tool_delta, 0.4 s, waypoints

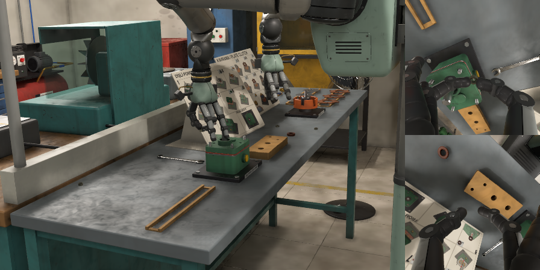R 226 339 1822, 0 100 -1, 24 -1 -97, 17, tips 0 -19 145, 23 102 129, 0 16 147, -23 102 130. L -15 378 1521, -2 100 1, -61 -2 80, 7, tips 0 15 129, 23 -82 143, 0 -10 131, -23 -84 143. Base. Camera 511, -1 25 97, 100 4 0

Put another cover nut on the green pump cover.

R500500500500500500501t500499500i500500500m500501500r500499500 L490472512502500464493t500498498i500500500m500504497r500500500 B500500500
